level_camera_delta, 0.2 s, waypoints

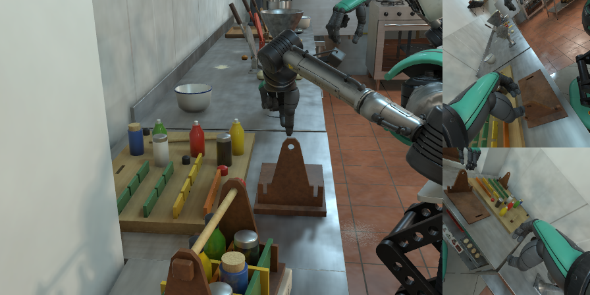R 346 237 1419, -7 100 -1, -97 -7 -24, 40, tips 15 19 124, 24 74 125, 6 75 125, -10 40 67, -21 39 60. L 131 343 999, 7 99 12, -4 12 -99, 28, tips 15 -23 124, 22 -66 125, 6 -66 125, -10 -41 59, -21 -39 54. Base. Camera 549, -1 36 93, 100 3 0

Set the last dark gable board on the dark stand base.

R499500500500500500501t500500500i500500500m500500500r500500499l500500500 L458481502499484499508t500501501i501494501m500495500r500503504l501500501
